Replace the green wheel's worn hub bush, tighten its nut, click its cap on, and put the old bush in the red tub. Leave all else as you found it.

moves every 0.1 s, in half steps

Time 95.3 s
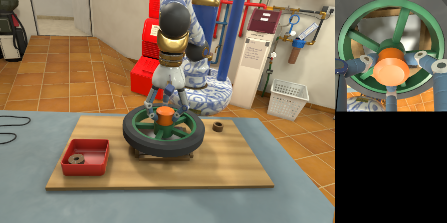C530 R505581384500600499413500549044t500470645i526516645m474516645e502497463

R498536501
hold
Ri463478477m537478476
hold
R499532498
R499520498
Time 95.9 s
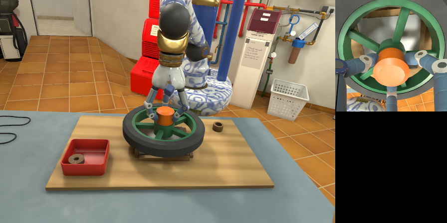C530 R505581384500600499413501550044t500470644i526515644m475516644e503497463

R499508498
R500500500
R500494500
R500494500
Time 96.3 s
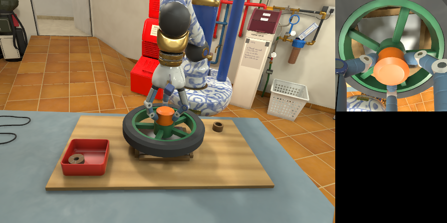C530 R505580384500600500413500549044t500470645i527515645m475516645e503497463

R500494500
Ri462479475m536477475
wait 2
R500498500
Rt500524490i469483483m529481483
Rt500508497i488494496m511493496
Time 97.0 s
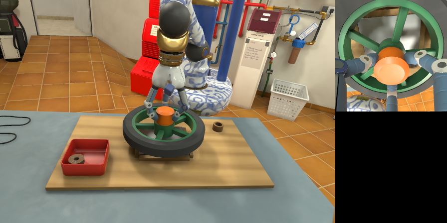C530 R505580384500600500413500549045t500470645i527515645m475516645e503497463

Rt500499500i500500501m500500501
Rt500499500i501501500m499501500
R500500500t500499500i501501500
Rt500499499i502501499m499501499
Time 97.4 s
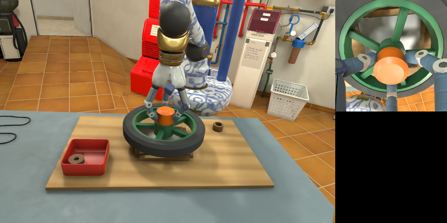C530 R505580384500600500413500549050t500467645i529516646m472518646e503497463

Rt500496500i505503500m496503500
R498500501t500494501m494503500
Rm495502501
Rt500497501m497500501
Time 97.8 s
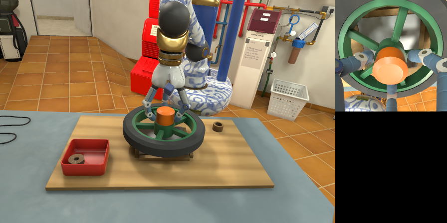C530 R505580384500600500413500549061t500461646i533519646m467520646e503497463

R500498500i501501501
R500482500
R500462500m499500500
R501442502e505488513
